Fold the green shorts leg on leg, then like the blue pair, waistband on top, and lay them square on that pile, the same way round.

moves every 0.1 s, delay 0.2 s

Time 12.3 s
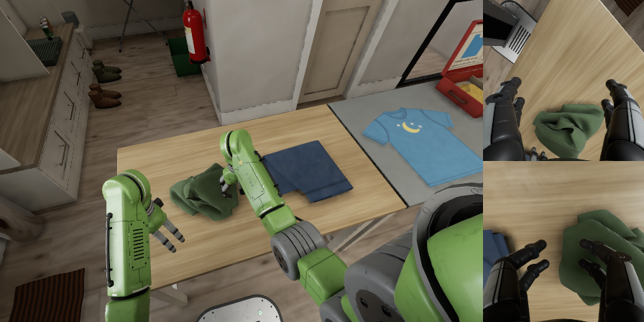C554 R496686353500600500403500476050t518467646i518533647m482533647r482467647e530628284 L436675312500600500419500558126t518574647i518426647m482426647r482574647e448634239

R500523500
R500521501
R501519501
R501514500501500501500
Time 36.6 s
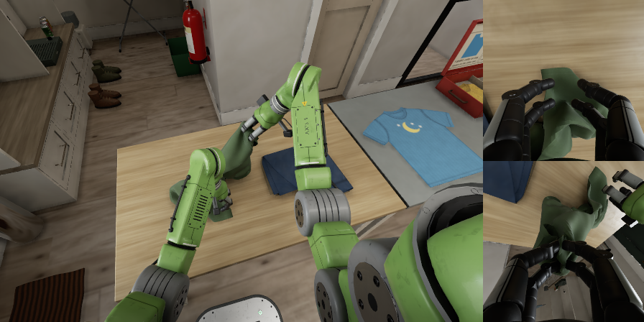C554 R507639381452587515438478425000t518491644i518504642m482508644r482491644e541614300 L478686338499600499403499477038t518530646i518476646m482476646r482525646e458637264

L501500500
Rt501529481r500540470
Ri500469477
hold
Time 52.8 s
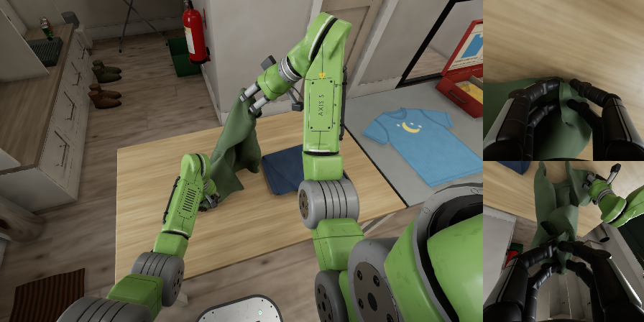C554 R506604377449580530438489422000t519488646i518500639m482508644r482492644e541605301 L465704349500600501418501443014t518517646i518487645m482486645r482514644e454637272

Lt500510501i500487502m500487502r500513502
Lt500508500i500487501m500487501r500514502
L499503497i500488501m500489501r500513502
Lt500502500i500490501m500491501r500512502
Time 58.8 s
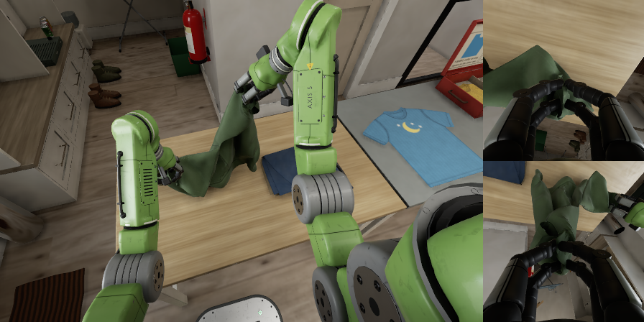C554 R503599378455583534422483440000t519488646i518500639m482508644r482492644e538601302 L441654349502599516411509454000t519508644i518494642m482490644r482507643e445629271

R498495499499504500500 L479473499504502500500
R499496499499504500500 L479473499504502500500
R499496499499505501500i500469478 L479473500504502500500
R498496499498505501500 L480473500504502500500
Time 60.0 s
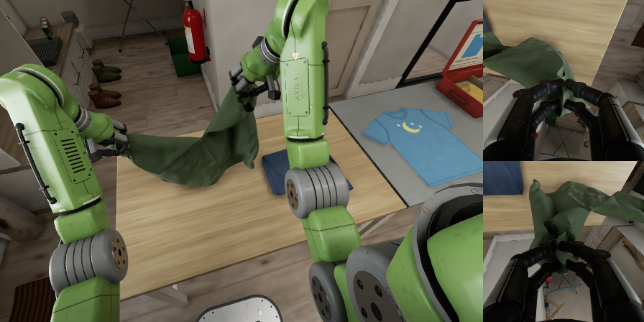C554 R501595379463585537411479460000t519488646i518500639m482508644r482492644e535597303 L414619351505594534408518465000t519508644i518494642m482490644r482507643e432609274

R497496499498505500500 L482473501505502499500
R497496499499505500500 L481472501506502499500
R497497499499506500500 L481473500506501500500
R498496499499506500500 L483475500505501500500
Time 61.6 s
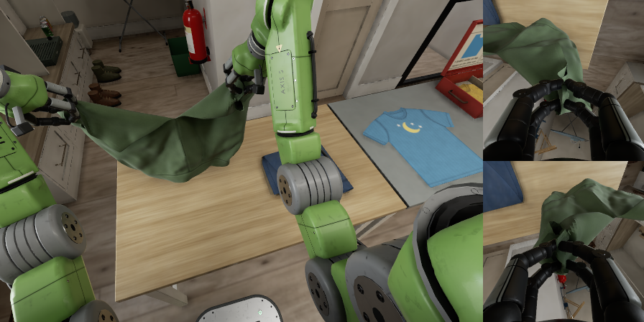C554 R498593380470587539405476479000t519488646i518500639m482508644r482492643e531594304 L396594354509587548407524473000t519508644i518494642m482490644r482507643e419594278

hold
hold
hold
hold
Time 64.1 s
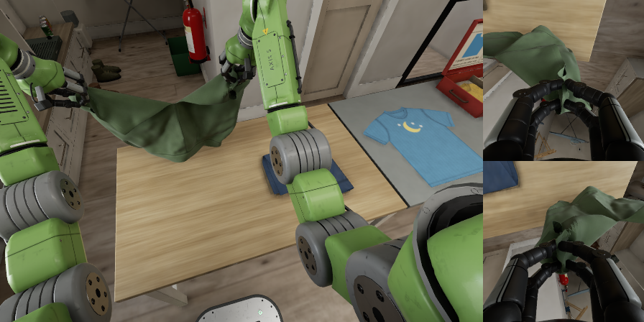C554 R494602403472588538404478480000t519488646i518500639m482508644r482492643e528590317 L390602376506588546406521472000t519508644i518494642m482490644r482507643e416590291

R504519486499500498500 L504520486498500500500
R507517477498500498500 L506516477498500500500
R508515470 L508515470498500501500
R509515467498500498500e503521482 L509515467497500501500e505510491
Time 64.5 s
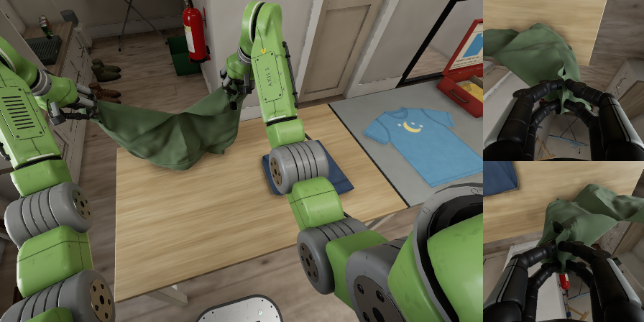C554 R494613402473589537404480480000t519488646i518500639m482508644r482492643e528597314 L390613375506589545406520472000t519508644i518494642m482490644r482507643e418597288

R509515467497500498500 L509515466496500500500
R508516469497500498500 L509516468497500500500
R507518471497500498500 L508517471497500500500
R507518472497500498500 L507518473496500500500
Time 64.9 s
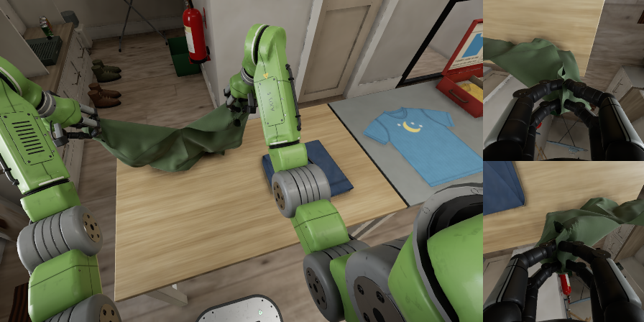C554 R497620389476591534404481481000t519488646i518500639m482508644r482492643e530606306 L393620363505591541406518471000t519508644i518494642m482490644r482507643e421605280

R507519474496500498500 L507519474496501500500
R507519475497500498500 L507519475497501500500
R506519476497500498500 L507519476497500500500
R507519476497500498500 L507519476496500500500
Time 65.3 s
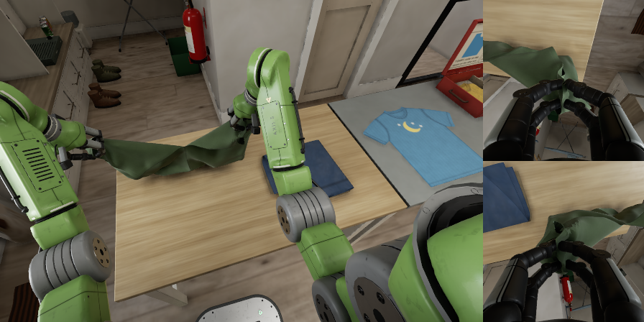C554 R500628378478593531403483481000t519488646i518500639m482508644r482492643e532613296 L396628351504593537406516470000t519508644i518494642m482490644r482507643e426612271

R507520476497500498500 L506519476496500500500
R506520476497500498500 L506519476497500501500
R506520476497500498500 L507520476497500501500
R506520476498500498500 L506520476497500500500
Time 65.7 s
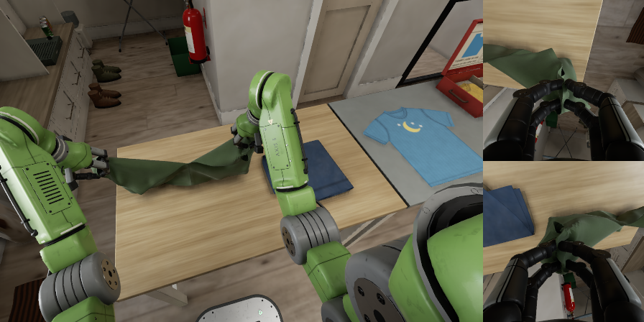C554 R503637367481594527403485482000t519488646i518500639m482508644r482492643e535618287 L398637341504594533406515470000t519508644i518494642m482490644r482507643e430617263

R506520476498500498500 L506520477497500500500
R506520477497500498500 L506520477497500500500
R507521478497500498500 L506521477497500500500
R506521478 L506521477497500500500
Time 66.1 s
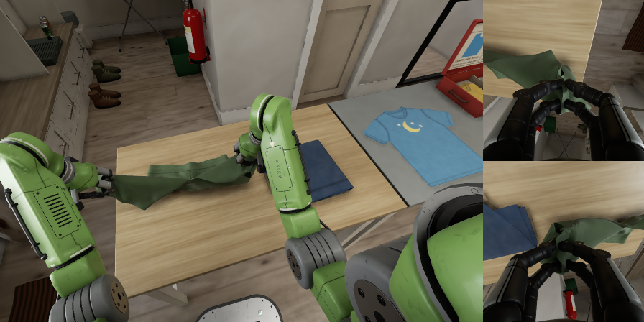C554 R505646357483596524402487482000t519488646i518500639m482508644r482492643e537624278 L401646331503596529406513469000t519508644i518494642m482490644r482507643e434623255

R506521477498500499500 L506521477497500501500
R506521477497500498500 L506521477496500501500
R506521477497500498500 L507521478496500500500
R506521477497500498500 L506521478496500500500
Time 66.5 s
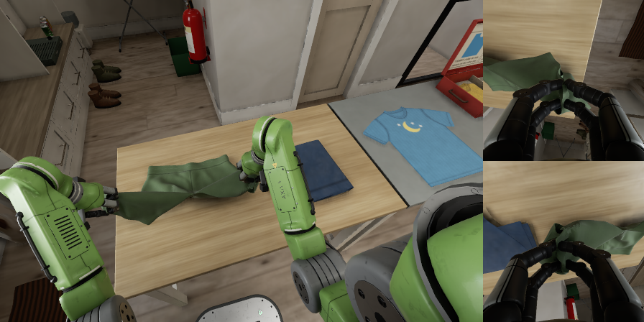C554 R508656348485597521402489483000t519488646i518500639m482508644r482492643e540628269 L403655321503597525406511468000t519508644i518494642m482490644r482507643e439628246

R506521478497500498500 L506521478496500500500
R506521478496500497500 L506521478496500501500
R506522478496500497500 L506522478496500501500
R506522478497500498500 L506522478496500500500
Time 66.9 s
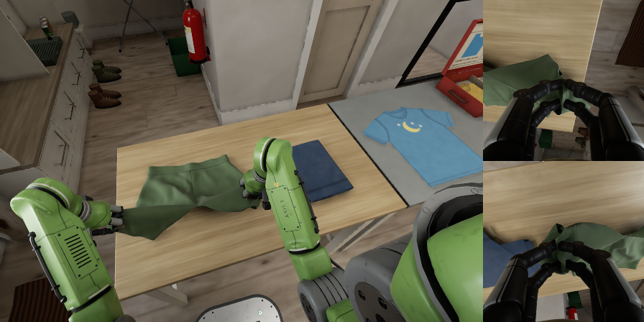C554 R510665338488598516402491483000t519488646i518500639m482508644r482492643e543631261 L406665312502598519406509468000t519508644i518494642m482490644r482507643e444631239

R505522478497500498500 L506522478496500500500
R505522479497500498500 L505521478496500501500
R506522479497500498500 L505522478496500501500
R506522479497500498500 L506523479496500501500
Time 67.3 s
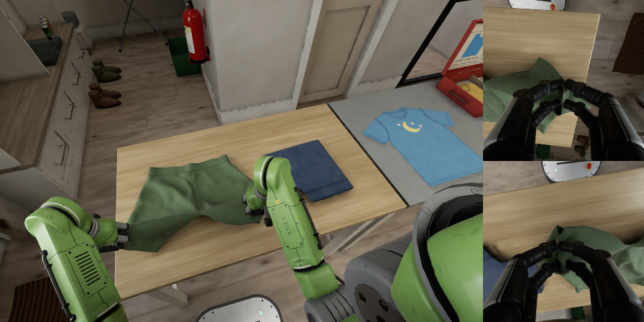C554 R512675329492599511402494484000t519488646i518500639m482508644r482492643e546633253 L408675302502599513406506467000t519508644i518494642m482490644r482507643e448633232

R505523479497500497500 L506523480496500501500
R505524480497500497500 L505523481496500501500
R505523481497500498500 L505523481496500500500
R505522482497500498500 L505522482496500500500
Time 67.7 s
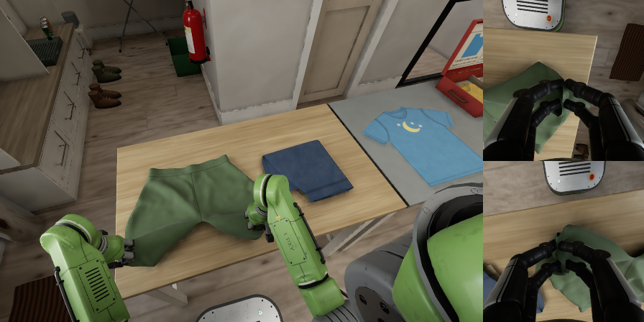C554 R515685320496600507401497484000t519488646i518500639m482508644r482492644e549635247 L410685293501600507406503467000t519508644i518494642m482490644r482507643e453635226

R504520484497500498500 L504520484497500501500
R503516488498500498500 L503516488497500501500
R502511492498500499500 L503511492
L502505496r500461470
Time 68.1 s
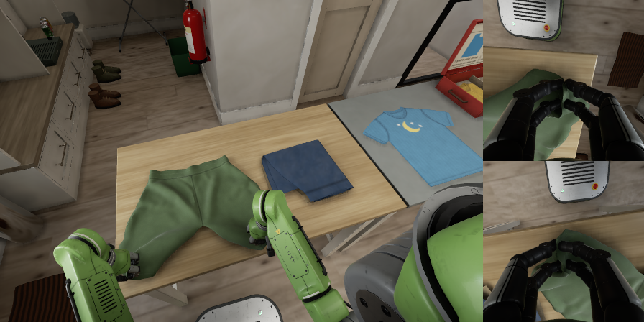C554 R517695312499600502401499484000t519488646i518500639m482508644r482492644e551636242 L412695286500600502406501467000t519508644i518494642m482490644r482507643e456637221

R501501499 L500501498
hold
hold
hold
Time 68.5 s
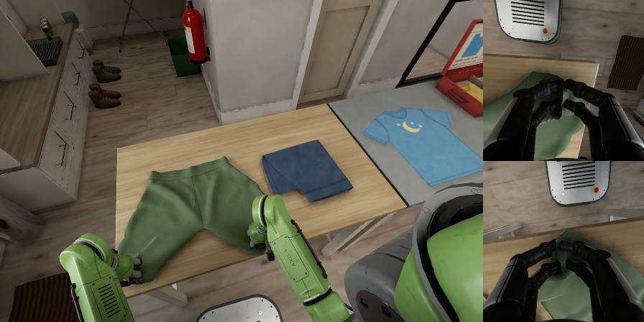C554 R517698310500600500401500484000t519488646i518500639m482508644r482492644e552637242 L413698284500600500406500467000t519508644i518494642m482490644r482507643e457637220

hold
L500500500
hold
L500500500
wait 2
R500500499t499532479i500470479m500459469 Li500536473m500541470r500462471
Rt499521487i500482489m500471481r500527482 Lt500483490i500524485m500529482r500474483
Rt499498498i500510504m500500498r500499499 Lt500506500i500496500m500501498r500502499
Rt499480501i500531507m500523502r500477503 Lt500523503i500475504m500479502r500524503
Rt499477501i500536508m500528502r500473503 Lt500526503i500470504m500474502r500529503
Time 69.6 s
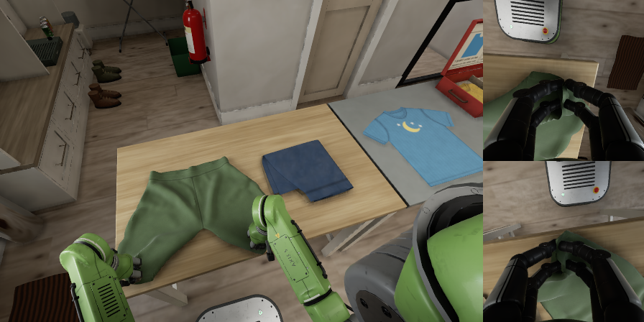C554 R517698310500600500401500484000t519488646i518500639m482508644r482492644e552637241 L412698284500600500406500467000t519509644i518494643m482490644r482507643e456637220

Ri500529504m500526502r500475502 Lt500521502m500475502r500526503
Rt500493500i500512501m500511501r500489501 L500500500t500507500i500489501m500489501r500511501
Rt500499500i500502500m500502500r500497500 Li500498500m500498500r500502500
Rt500501500r500501500
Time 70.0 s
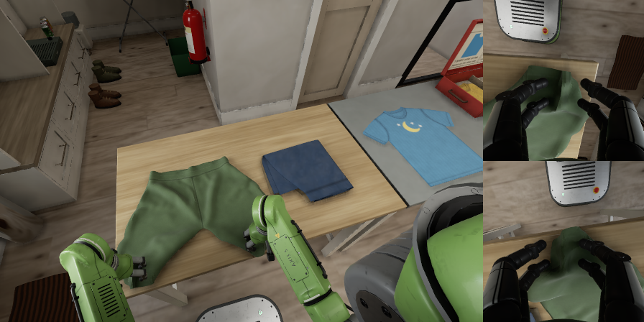C554 R517698310500600500401500484053t518465646i518534647m482534646r482466646e552637242 L412698284500600500406500467053t519535647i518466646m482466646r482534647e456637220

Lt500499500
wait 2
R500493500 L500492499500501500500
R500484500500499500500 L500484500
R500475501500498500500 L500476501500501500500
R500471502500498500500 L500470502500502500500
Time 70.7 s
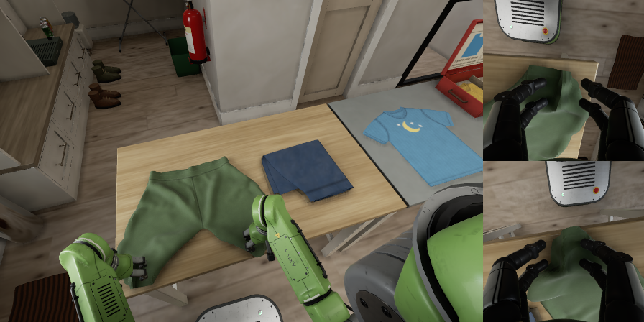C554 R517697310500600500401500484052t518466646i518534647m482535646r482466647e552636242 L412697284500600500405500468052t519534646i518466646m482465646r482534646e456637221

R499472503500496500500 L500471503499504500500
R498476505499493499500 L500477505499507499500
R496481508499489499500 L500483508500511499500
R493486510500486500500 L500486511500514500500
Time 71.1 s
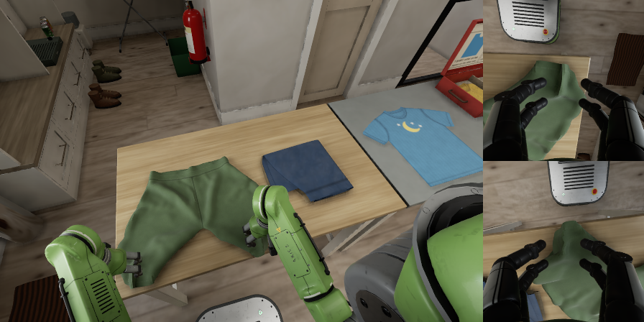C554 R517686311499600501402500480052t518466646i518534647m482535646r482466647e551634243 L412685285499600500404499471052t519534646i518466646m482466646r482534646e455634222

R490489512500485500500 L500488515500515500500
R487489515500484500500 L500489518500515500500
R485489517500484500500 L500490520500516500500
R483491518500485500500 L500490522500516500500
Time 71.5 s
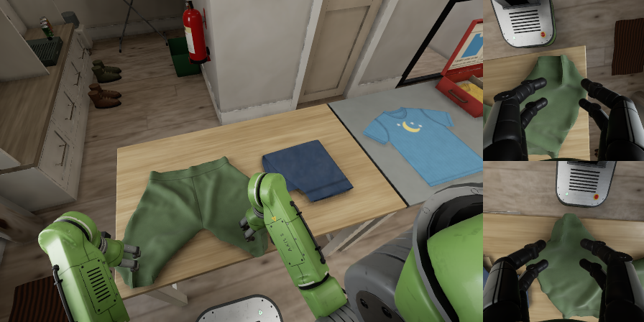C554 R514679316500600500408500461052t518466646i518534647m482535646r482466646e548631249 L412679290500600500401500490052t519534646i518466646m482466646r482534646e452631226

R482492519500485500500 L500492524500516500500
R481492520500484500500 L500492526500516500500
R481493520500484501500 L500493525500515500500
R481495520501484501500 L501494525501515500500
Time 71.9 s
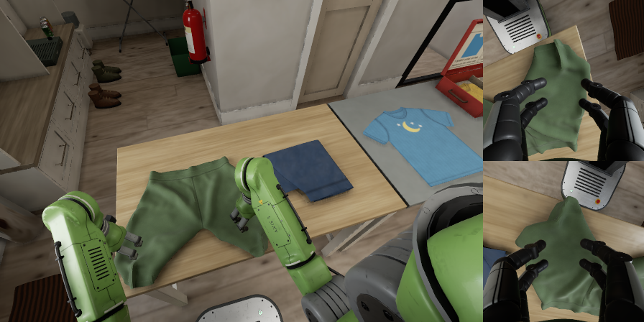C554 R506675324501600500419500441052t518466646i518534647m482535646r482466646e543629258 L412675299500600500401500514052t519534646i518466646m482466646r482534646e448629234

R482495519501484500500 L501495524501516500500
R483496518501485500500 L501496523501516500500
R484497517500485501500 L500498521501515500500
R485499516500484501500 L500499520500515500500
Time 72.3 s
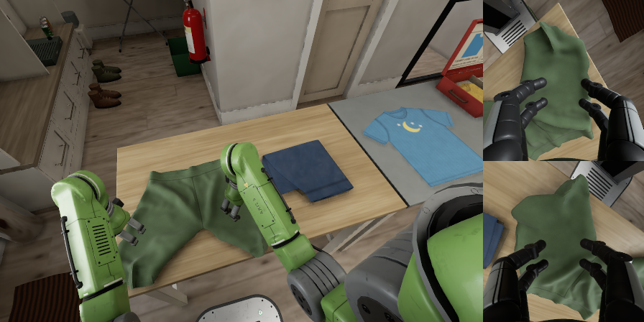C554 R498673332501600499436500423052t518466646i518534647m482535646r482466647e537627268 L412672311500600499407500537052t519534646i518466646m482466646r482534646e444627243

R486499515501484501500 L501499519500516500500
R487500515501485501500 L501499518501516500500
R488501514501485500500 L501500517501515500500
R487501514501484500500e490491514 L501501517501516500500
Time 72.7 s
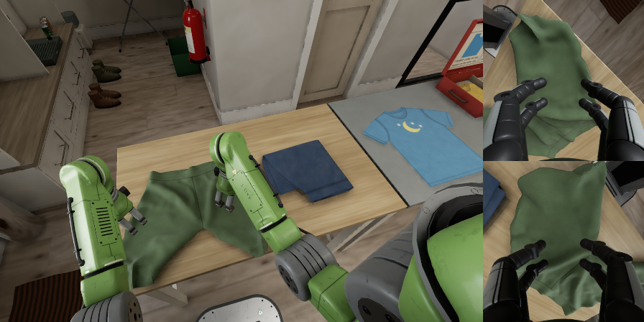C554 R491672340500600499456499410052t518466646i518534647m482535646r482466646e532625276 L412672320500600499419501558052t519534646i518466646m482466646r482534646e441625251

R487502514500484500500 L500502517501516500500
R488502514500485501500 L500502517501515500500
R489503514501485501500 L501504517500515500500
R489504513501484501500 L501503517501516500500
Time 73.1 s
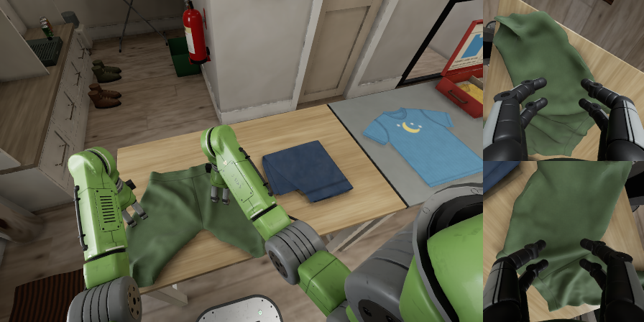C554 R485674347501600499479499402052t518466646i518534647m482535646r482466646e527622283 L412674328500600500435500576052t519534646i518466646m482466646r482534646e439624257

R489505513501484500500 L501504517501516500500
R488505513501485500500 L500505516501515500500
R489505512501486501500e494497508 L500506514501514500500e497502514
R491505510500487501500 L501506512501513500500
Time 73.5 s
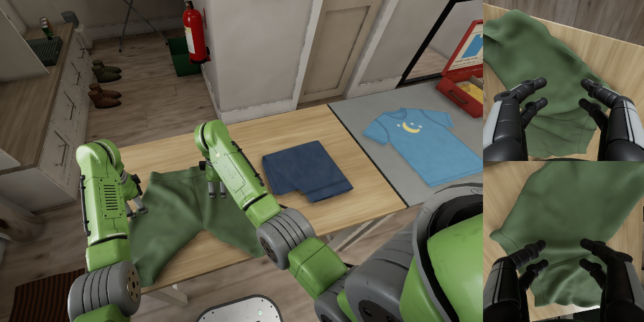C554 R480676353501600499503499400052t518466646i518534647m482535646r482466646e522620289 L412676336500600499455501589052t519534646i518466646m482466646r482534646e438623263

R494504507500490500500 L501504509500510500500
R496502505501493501500 L501502506500507501500
R499502502 L501501503
L501499500501501500500
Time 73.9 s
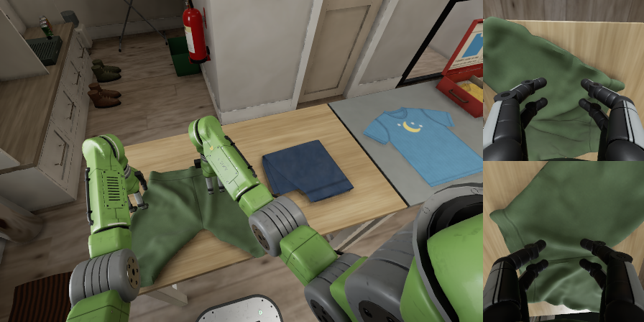C554 R476678358501600499522499402052t518466646i518534647m482535646r482466646e519617294 L412678341500600499473501596052t519534646i518466646m482466646r482534646e437622268

R501499499500500500500
hold
L501500499
hold
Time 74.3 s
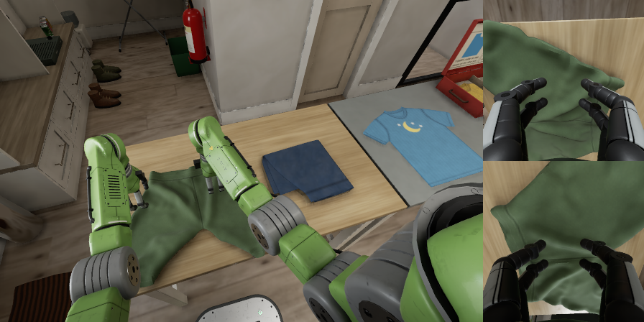C554 R475678358500600500525500403052t518466646i518534647m482535646r482466646e518617294 L412678342500600500476500597052t519534646i518466646m482466646r482534646e436622269

hold
hold
hold
hold
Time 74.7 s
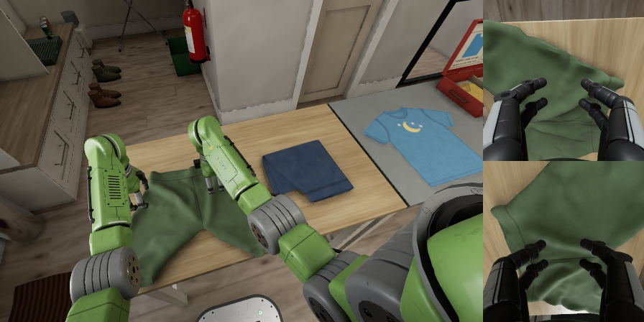C554 R475678359500600500525500403052t518466646i518534647m482535646r482466646e518617294 L412678342500600500476500597052t519534646i518466646m482466646r482534646e437622269

L501499499 B503499500
B512496500
B524492500
B534488500
B540485500
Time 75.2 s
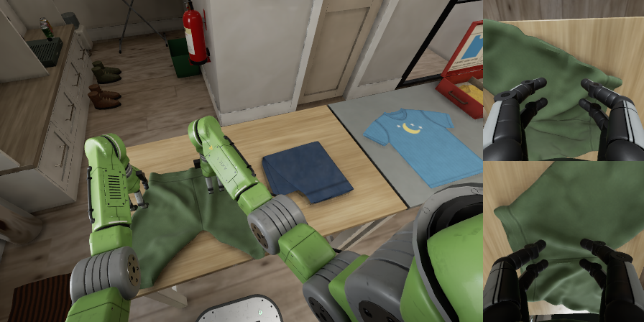C554 R475678360500600500525500403052t518466646i518534647m482535646r482466646e518618296 L412678344500600500476500597052t519534646i518466646m482466646r482534646e437622270

B542485500
B540486500
B533488500
B522492501
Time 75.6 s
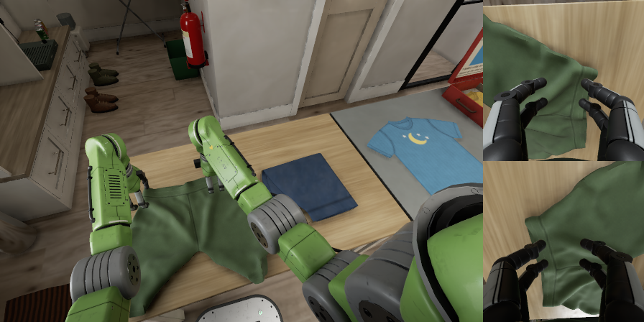C554 R475679358500600499525499403052t518466646i518534647m482534646r482466646e518617291 L412679342500600499476501597052t519534646i518466646m482466646r482534646e436622266

R500496493 B509497500
hold
hold
hold
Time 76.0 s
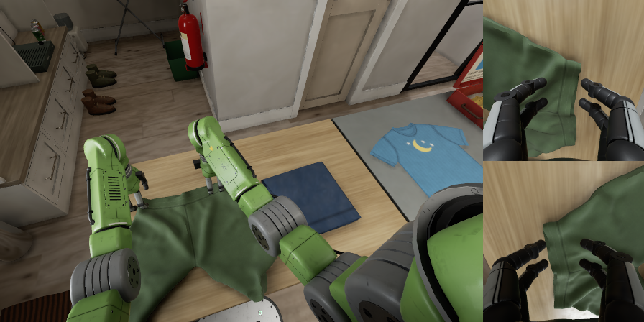C554 R475679357500600499525499403052t518466646i518534647m482534646r482466646e518617291 L413678341500600500476500597052t519534646i518466646m482466646r482534646e437622266

hold
hold
hold
hold
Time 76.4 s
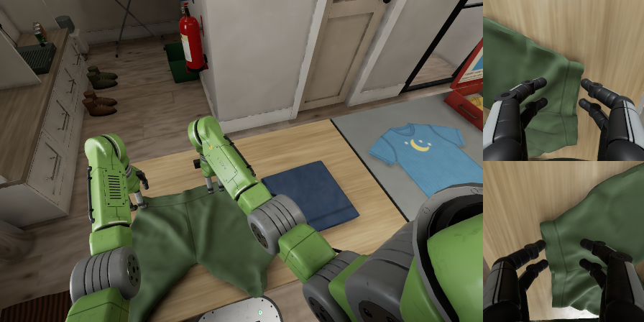C554 R475678359500600500525500403052t518466646i518534647m482534646r482466646e518617295 L412678343500600500476500597052t519534646i518466646m482466646r482534646e437622270

hold
hold
R501504499500499500500 L500504499500501500500
R502512502500498500500 L500512501500502500500
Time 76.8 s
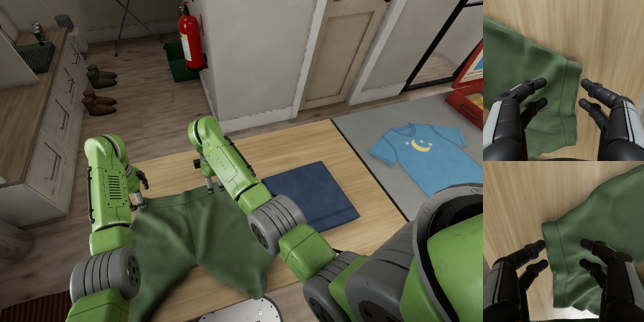C554 R475678358500600500525500403052t518466646i518534647m482534646r482466646e518617294 L412678342500600500476500597052t519534646i518466646m482466646r482534646e437622269

R502518504500496500500 L500518502500504500500
R503522504500495500500 L499522502500505500500
R503524504501495501500 L499524500501505500500
R504524503501495501500 L499524500501504500500
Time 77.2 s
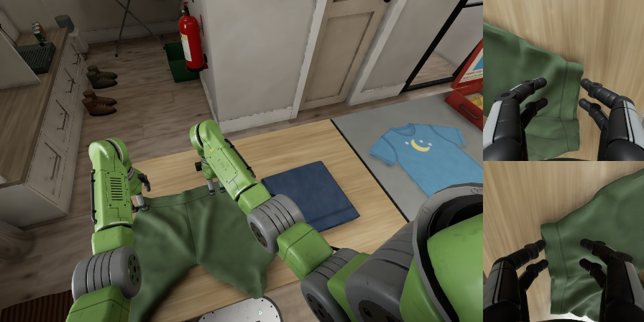C554 R476684360500600499529499404052t518466646i518534647m482534646r482466646e518618295 L412684343500600499480501598052t519534646i518466646m482466646r482534646e436623270

R504523503501495500500 L500523499501504501500
R503522503501495500500 L500522500501505501500
R503519503501496500500 L500519501501504500500
R502514502501497501500 L500514500500503500500
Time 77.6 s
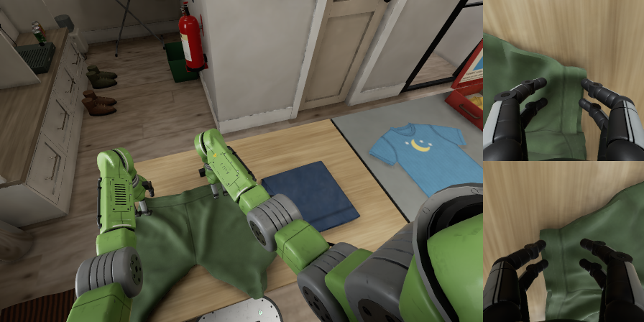C554 R477695362500600500536500407052t518466646i518534647m482534646r482466646e518621297 L412695344500600500487500599052t519534646i518466646m482466646r482534646e436626270

R501507501 L500507499
hold
R501499498500500500500 L501498499501500500500
hold
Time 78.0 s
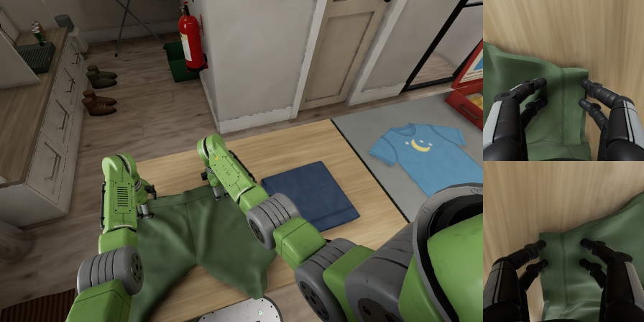C554 R477700363500600500540500408052t518466646i518534647m482534646r482466646e518622298 L411701344500600500491501600052t519534646i518466646m482466646r482534646e436627271

R501499499
hold
R501501500 L501501499
R501502499 L501502499
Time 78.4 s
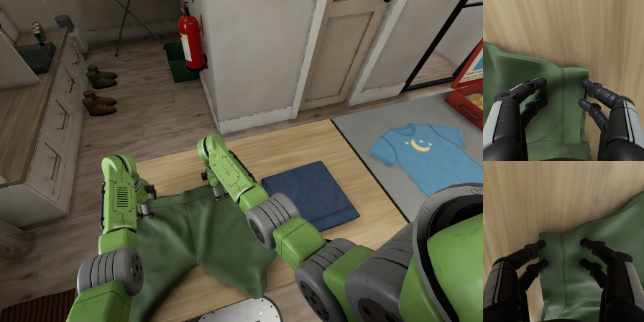C554 R477700363500600500540500408052t518466646i518534647m482534646r482466646e518622298 L411700344500600500491500600052t519534646i518466646m482466646r482534646e436627271

R501502499 L500503499
R501503499 L500503499
R501503499 L501502499
R500502499 L501502500
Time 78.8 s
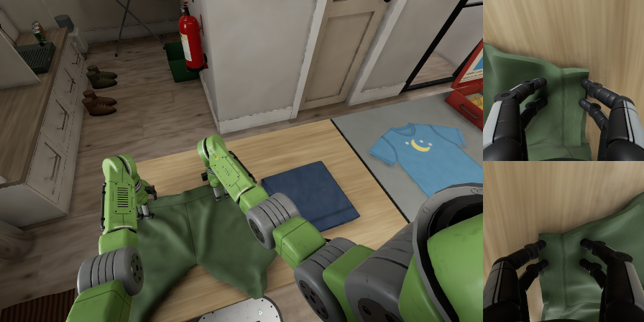C554 R477702363500600500540500408052t518466646i518534647m482534646r482466646e518622298 L411702344500600500491500600052t519534646i518466646m482466646r482534646e436627271

R500502499 L501502500
R501503499 L501503499
R501503499 L501504499
R501499499 L501499499
